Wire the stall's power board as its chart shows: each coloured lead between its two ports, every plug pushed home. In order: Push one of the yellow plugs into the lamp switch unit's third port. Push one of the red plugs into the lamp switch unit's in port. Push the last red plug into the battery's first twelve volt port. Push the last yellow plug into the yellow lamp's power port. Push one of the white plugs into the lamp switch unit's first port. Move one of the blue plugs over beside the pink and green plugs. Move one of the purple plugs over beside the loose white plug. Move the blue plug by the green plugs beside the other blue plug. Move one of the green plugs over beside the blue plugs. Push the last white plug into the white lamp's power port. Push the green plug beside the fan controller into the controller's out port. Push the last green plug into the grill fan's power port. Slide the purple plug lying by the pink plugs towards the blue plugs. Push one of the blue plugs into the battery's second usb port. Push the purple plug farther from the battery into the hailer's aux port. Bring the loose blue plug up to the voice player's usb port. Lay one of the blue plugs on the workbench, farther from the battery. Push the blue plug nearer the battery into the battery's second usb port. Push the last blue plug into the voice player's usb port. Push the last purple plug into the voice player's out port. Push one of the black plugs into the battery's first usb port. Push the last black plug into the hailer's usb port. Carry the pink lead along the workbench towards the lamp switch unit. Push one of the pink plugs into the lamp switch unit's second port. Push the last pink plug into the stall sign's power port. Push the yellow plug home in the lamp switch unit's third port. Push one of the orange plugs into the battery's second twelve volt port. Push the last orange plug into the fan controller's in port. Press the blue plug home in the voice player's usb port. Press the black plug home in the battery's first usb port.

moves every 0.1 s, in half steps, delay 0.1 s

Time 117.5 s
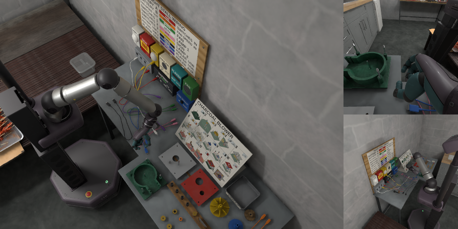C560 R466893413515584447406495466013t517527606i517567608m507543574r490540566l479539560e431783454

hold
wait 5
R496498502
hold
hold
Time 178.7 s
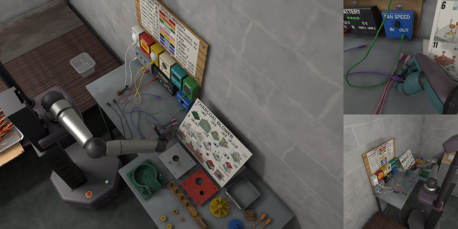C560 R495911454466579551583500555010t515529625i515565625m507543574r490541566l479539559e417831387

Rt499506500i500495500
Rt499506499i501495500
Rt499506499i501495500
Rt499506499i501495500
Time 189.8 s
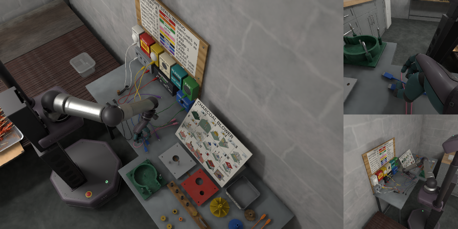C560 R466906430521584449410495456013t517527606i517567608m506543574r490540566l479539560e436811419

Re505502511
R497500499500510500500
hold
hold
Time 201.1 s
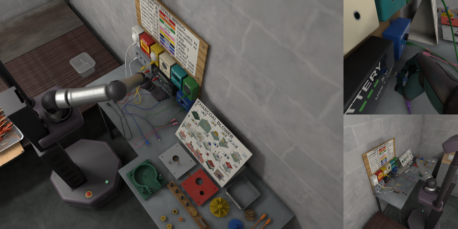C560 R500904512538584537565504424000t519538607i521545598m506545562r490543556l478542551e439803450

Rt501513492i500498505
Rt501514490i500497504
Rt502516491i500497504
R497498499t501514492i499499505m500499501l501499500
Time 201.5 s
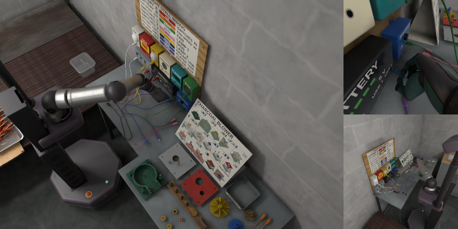C560 R499905511537584538567504426000t518537608i521544599m506545563r490543557l478542552e439802448

Rt501511494i499502506m500499502r500499501l501499501
Rt500505497i498507508m500499505r500498504l501499503
Rm500499506r500498506l501499505
Rm500500506r500499506l500499505
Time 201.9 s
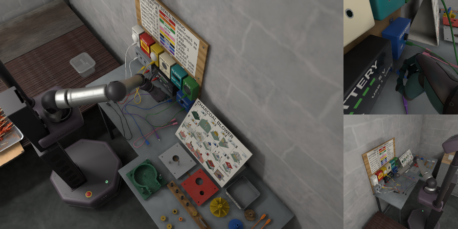C560 R499905511537584538567504426000t517537610i521545601m506544566r490542558l479541553e439802448

Rt501507496m500500505l500499504
Rr500500502
Rt501509494i499502504m500500501l501500500
Rm500500499r500500499l500500499
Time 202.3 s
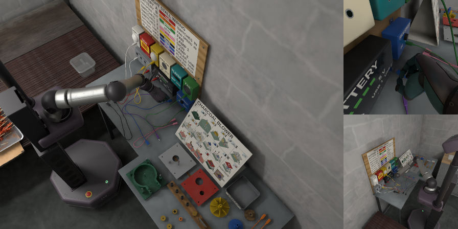C560 R499905511537584538567504426000t517536611i520548603m506543573r490541564l479539559e439802448

Rm500500498r500500498l500500498
Rm500500498
Rm500500498r500500498l500500498
Rm500500498r500501498
Rm500500498l500501499
R498500494499504498500t500504497i500500499m500500499
R492502486497512497500t500497498i499507501m500500502r500500502l501500502
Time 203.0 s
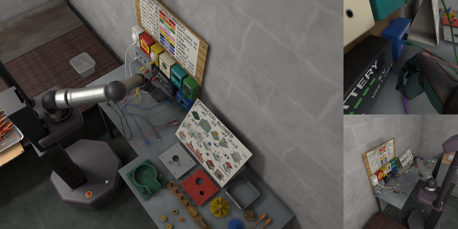C560 R499905511537584538567504426000t517540608i519551607m507544569r490541561l478540555e439802448

R485506474495524493500t500490500i498514501l500500502
R478510464492534490500t500487500i498515501
R479512459491538489500m500500502r500500502l500500502
R480510463492534490500m500500503
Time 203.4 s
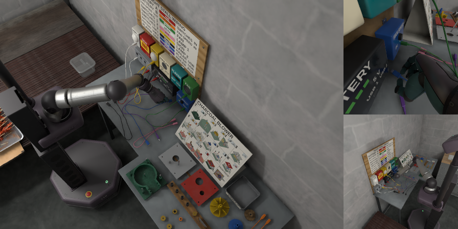C560 R497905508543584533559501419007t517531607i518564608m507544571r490541563l478540557e439803451

R487506473493524494500t500499499r500500502
R491502484497514497500r500499501l500499501
Ri500499500r500499501
hold
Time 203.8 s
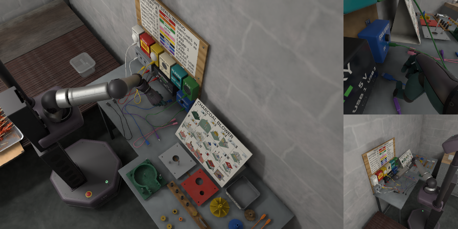C560 R495907502551583522546495412014t517527607i517568608m507544574r490541565l478540559e440805454

Rl501500500
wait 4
R499500498
hold
hold
R515508505
R531518513
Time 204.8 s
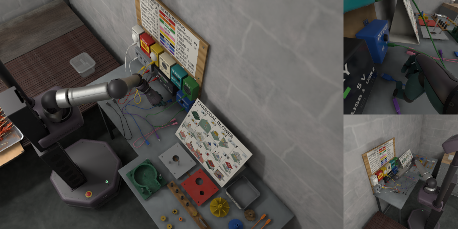C560 R495907502551583521545495411013t517527606i517567608m507544574r490540566l479539559e440805454

R543528519
R546532522
R537534517
R525532513
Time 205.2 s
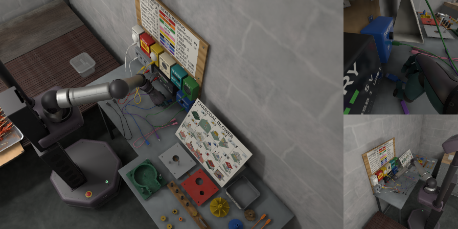C560 R501911504551583521545495411013t517527606i517567608m507544574r490540566l479539559e441810457

R513522505
R505512502
hold
hold
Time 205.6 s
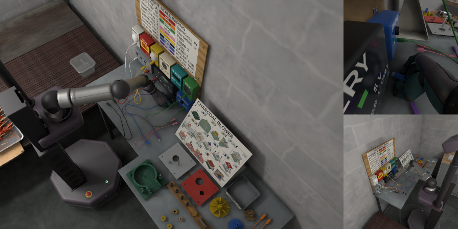C560 R505915506551583521545495411013t517527606i517567608m507544574r490540566l479539559e441814459

hold
Rt500504500i500495500
hold
Ri500495500
Rt500503501i501495500
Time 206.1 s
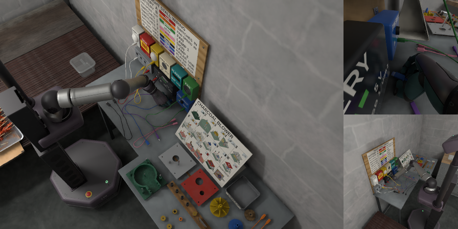C560 R505915506551583522545495411008t518530606i518563608m507544574r490540566l479539559e441814459

Ri501495500
Rt500500501i500499499
Rt500503498i501495497m500500499r500500499l500500499
Rt501509496i502490495m500500497r500500497l500500497
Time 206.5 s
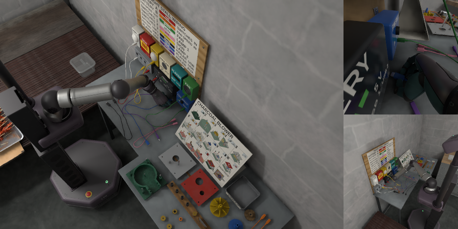C560 R505915506551583522545495411005t518531607i518560608m507544574r490540566l479539559e441814459

Rt501512494i503487493
Rt500508497i501490496m500500497r500500497l501500497
Rt500507497i499492496m500500497r500500497
Rt500505498i498493497m500500497r500500497l501501498
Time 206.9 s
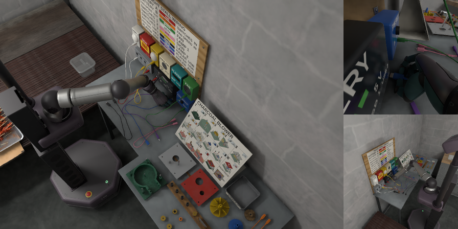C560 R505915506551583522545495411003t518533606i522559608m507544571r490540563l479539556e441814459

Rt500507497i501492496m500500497r500500497l500500498
Rt501508496i502490495m500500497l500500498
Rt501509495i502489494m500500497r500501497l500500498
Rt501511495i502488493m500500497l500501498
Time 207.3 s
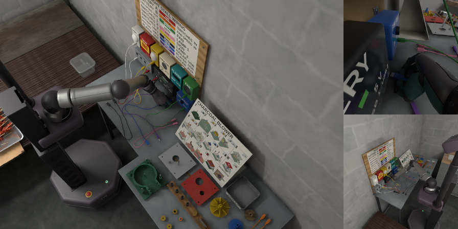C560 R505915506551583522545495411004t518533606i519559609m507544567r491540559l479539554e441814459

R497486497t501512494i502487492r499501498
R491464495i502486492m500501498r499501499l500501499e498476484
R476442490500492500500t501510495i499489494l500501499
R454430484503478501500t501507497i497492496m500501499r500501499
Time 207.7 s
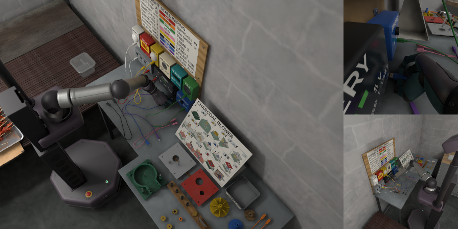C560 R504914506551583522545495411003t518533606i523558609m507544563r490541557l479541552e441813459

R434430477503466503500t501505497i498493496r500502499l500501499
R425436477504460505500i500493496
R425444477502460506500t501506497i501492496
R430452482502464504500
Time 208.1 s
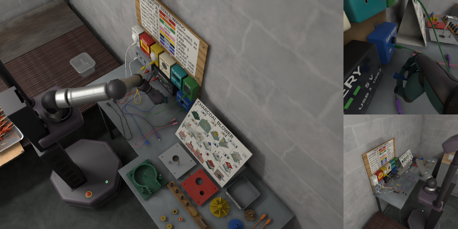C560 R496903504546583530558497418004t518533607i518559609m507545563r490543556l478542550e439800450

R450468490502472504500i501493496
R482490508e494488481
R519514525502498504500t500505497
R549536540501510502500
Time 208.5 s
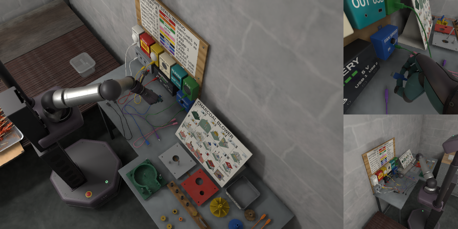C560 R487897502539584537570499429004t518533607i518559609m507545563r490543556l478542550e435791443

R560542545500514500500
R554538541500512500500
R538524530t501507496i502491495
R522512517t501508496i502490495
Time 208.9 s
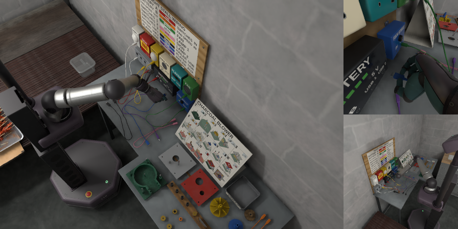C560 R495903509540584536567500425004t518533607i518559609m507545563r490543556l478542550e438799449

Rt500505497i501493496
Ri501493496
hold
hold
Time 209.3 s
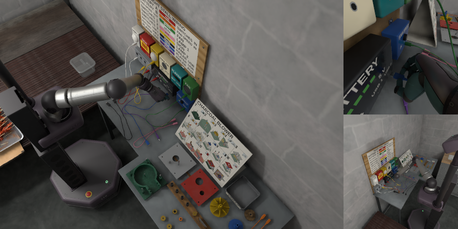C560 R498905511541584535566500425004t518533607i518559609m507545563r490543556l478542550e439802452

R505500502502500495500t501506497i502492496
R510500504503502492500
R511500506t500507496
R511498506i501491495
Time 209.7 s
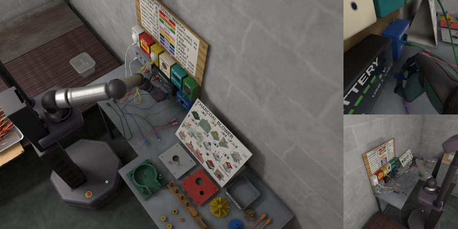C560 R499905511542583536565499424004t518533607i519559609m507545563r490543556l478542550e439803452

R508498508501508497500
R506498508501512497500t501507497
R506498508500514500500t502507496
R506498508500512500500t502509496i502489494
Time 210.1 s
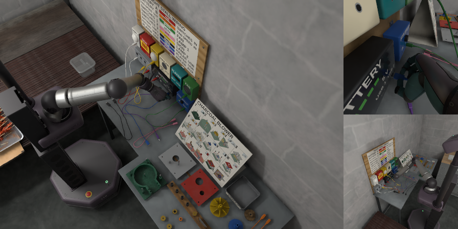C560 R501905512545582535563498422004t517533606i518559609m507545563r490543556l478542550e440804454

R508498510t502511495i502487493
R508498510t502512494i503486492
Rt503514493i503485491
Rt504515492i504483490
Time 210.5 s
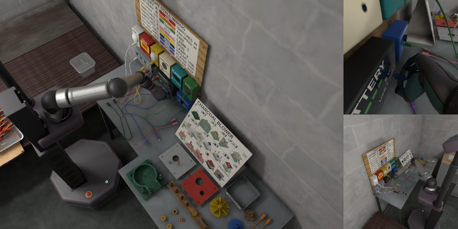C560 R502905513547582532559498419004t516533606i518559609m507545563r490543556l478542550e440805456

hold
hold
R502498504
hold
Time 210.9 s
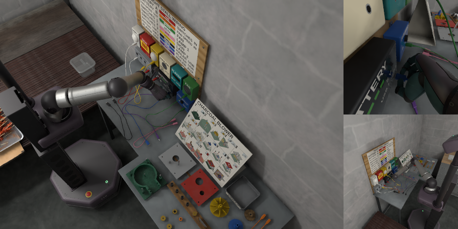C560 R502905513547582532559498419004t516533606i518560609m507545563r490543556l478542550e440805456

hold
hold
R504498505t504520489i505479486
R505496507t504521488i505478484
R508496508
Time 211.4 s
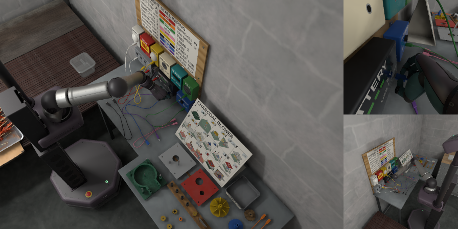C560 R502905513547582532559498419004t516533606i518560609m507545563r490543556l478542550e440805456

R509496511500502500500
R510496513
R508496514
R509496516
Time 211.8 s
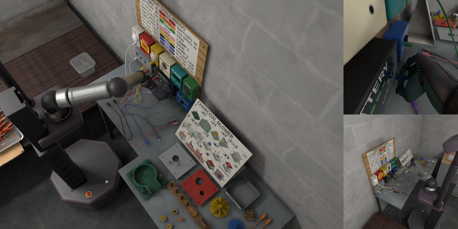C560 R503905513547583531558498418004t514534606i518560609m507545563r490543556l478542550e440806457

R508496514
R507496512
R504496509
Rt507521488
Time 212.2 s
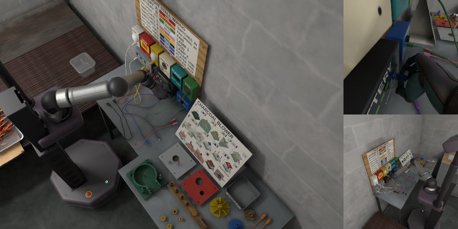C560 R503905514547583531557498418004t515534606i518560609m507545563r490543556l478542550e440806458

hold
hold
hold
R502498506t505515492i503483490
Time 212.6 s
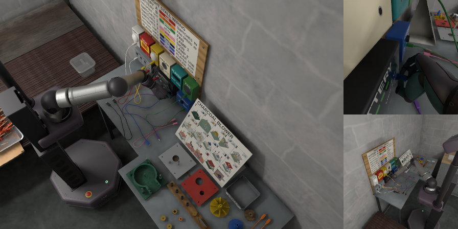C560 R503905514547583531557498418004t515533606i518560609m507545563r490543556l478542550e440806458

R501498502t502505498i501494498e502506495
R502498499t500499500i500501500
R500500496t499496501i499503500
R498500496503498501500t499494500i499507499m500500501
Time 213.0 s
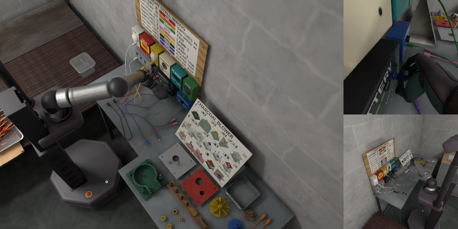C560 R504905515547582532558498418005t515533606i518561609m507545563r490543556l478542550e440806457

R492496492t501492502i499508499m500499505r500499502l500499501
R483482485503498501500t502497500i500505499m500498507r500498506l501498505
R470466476i500501500m500498507r500498504l501497505
R451450460500506500500i500499500m500500506r500499506l501499506
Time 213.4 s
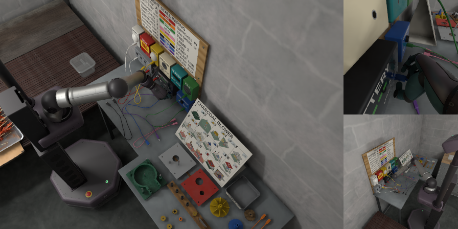C560 R502904514546582533559500419015t516526607i518568608m507543569r490541560l478540554e440806456

R431442444500514500500r500499505
R419452436500526500500m500501503r500499504l500500503
R416468433498536501500r500500502l500500502e487464479
R416482433498544501500r500500501
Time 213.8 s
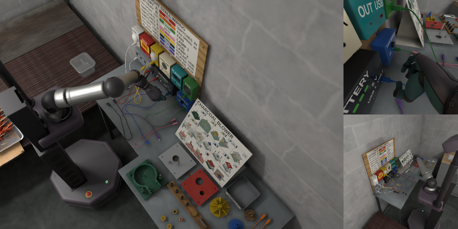C560 R493896505549582529552500414014t517526607i518567608m507544574r490540565l479539559e437796450

R418488432498550501500
R418488432498552501500
R418488432498552501500
R418490432498552501500
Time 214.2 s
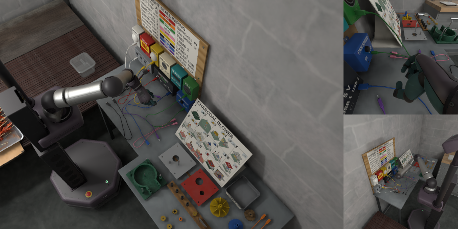C560 R480894494554582515528499404014t517527607i518567608m507544574r490540566l479539560e436793449

R421490431496552502500e500500489
R434490430496552502500
R452492427498552501500
R480494422498550501500
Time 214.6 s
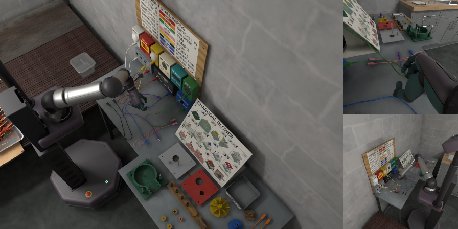C560 R469892483556583499501498400014t517527607i518567608m507544574r490540566l479539560e436792448

R505498418498550501500
R527498413498550501500
R539500410498552501500e502516458
R545500410499552503500e504520457
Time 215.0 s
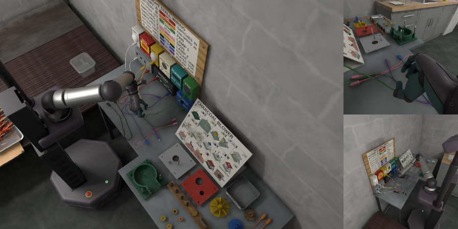C560 R469892469554583483474497403014t517527607i518567608m507544574r490540566l479539560e436793443

R546504412499552503500e505528461
R543518421499550503500
R538534434498550501500
R530556453498548501500
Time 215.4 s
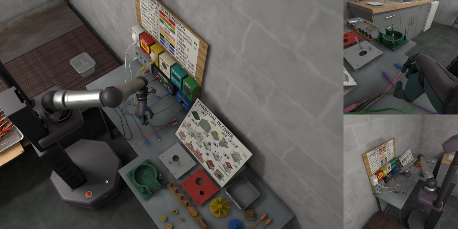C560 R476893456546583469448496414014t517527607i518567608m507544574r490540566l479539560e436796436

R521570467498548501500
R514570481498540501500
R510558487500530500500
R504536494500518500500
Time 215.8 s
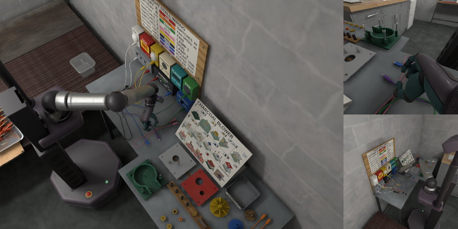C560 R480904450536583458429495430014t517527607i518567608m507544574r490540566l479539560e440808437

hold
hold
hold
hold
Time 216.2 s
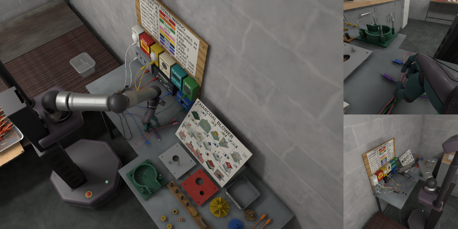C560 R480907449533583456425495434014t517527607i518567608m507544574r490540566l479539560e441812438

R511508485i500499500
R523518473t501504498i501496498m500500499r500500499l500500499
R531528461t501501500i500499500m499500500r500500501l501500500
R533532460t501505498i501495498m500500499r500500499l500500499
R527532467t500499501i500500501m500500501r500500501l500500501
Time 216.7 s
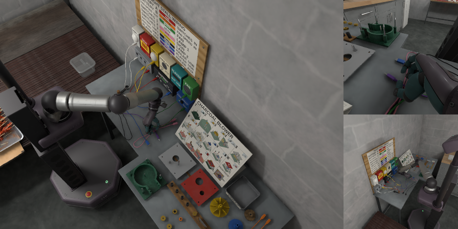C560 R483910446533583456425495434010t517529606i518565607m506544574r490540566l479539559e441814438

R520532474t500503499i500496499m500500499r500500499l500500499
R511522485t500499501i499502501m500500501r500500501l500500501
hold
hold
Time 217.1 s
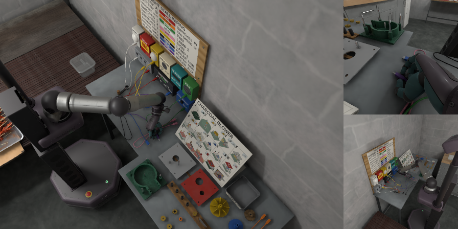C560 R487915442533583456425495434007t518531605i518562607m506544574r490540566l479539559e442819437

hold
Rt500505500i501495500
hold
Ri501495500
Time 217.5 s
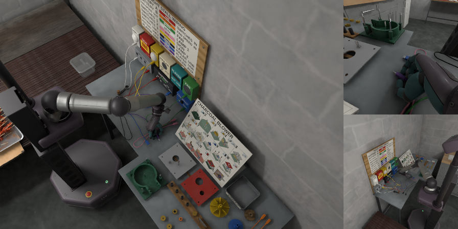C560 R487915442533584456425495434006t518532606i518562608m506544575r490540566l478539560e442819438

Ri500495500
Rt500501500i500495500
Rt500498500i500499500
Rt500504498i501495497m500500498r500500499l501500499
